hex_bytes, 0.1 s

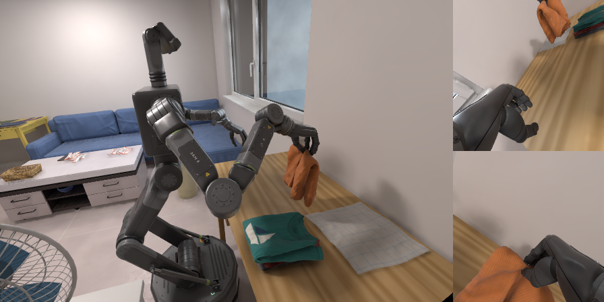R 279 317 709, 31 95 7, 92 -31 22, 0, tips 15 36 124, 21 49 125, 2 47 125, -13 47 121, -28 49 109. L 46 455 1171, 16 98 -8, -88 18 43, 33, tips 15 -23 124, 21 -71 125, 4 -71 125, -12 -71 122, -28 -73 109. Base. Camera 1362, -3 39 92, 100 7 0

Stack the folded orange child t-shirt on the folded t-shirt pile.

75F7F67F47E2804804FE88008008008008008008008008008008008008008008008057FF7FE800800800A5F800800800800800800800800800800800800800800800800800800
